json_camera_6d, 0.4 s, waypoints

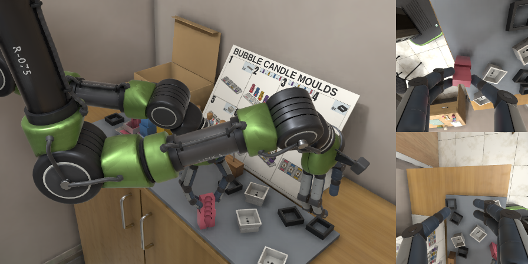R 244 128 749, 23 82 52, -68 52 -52, 41, tips 0 -30 145, 12 29 147, -12 28 146. L 20 143 858, 4 93 36, 95 -15 28, 27, tips 0 22 145, 12 -21 146, -12 -22 146. Base. Camera 678, 3 -84 -54
{"right": {"position": [0.244, 0.128, 0.749], "rotation": [0.696, 0.234, -0.678, -0.680, 0.519, -0.519], "gripper": 0.041, "thumb": [0.000, -0.030, 0.145], "index": [0.012, 0.029, 0.147], "middle": [-0.012, 0.028, 0.146]}, "left": {"position": [0.020, 0.143, 0.858], "rotation": [-0.319, -0.329, 0.889, 0.947, -0.150, 0.285], "gripper": 0.027, "thumb": [0.000, 0.022, 0.145], "index": [0.012, -0.021, 0.146], "middle": [-0.012, -0.022, 0.146]}, "base": [0.000, 0.000, 0.000]}

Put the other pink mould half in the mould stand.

{"right": {"position": [0.244, 0.128, 0.749], "rotation": [0.701, 0.233, -0.674, -0.675, 0.520, -0.523], "gripper": 0.040, "thumb": [0.000, -0.029, 0.145], "index": [0.012, 0.028, 0.146], "middle": [-0.012, 0.028, 0.146]}, "left": {"position": [0.021, 0.137, 0.854], "rotation": [-0.321, -0.329, 0.888, 0.946, -0.153, 0.285], "gripper": 0.011, "thumb": [0.000, 0.010, 0.141], "index": [0.012, -0.009, 0.143], "middle": [-0.012, -0.012, 0.143]}, "base": [0.000, 0.000, 0.000]}
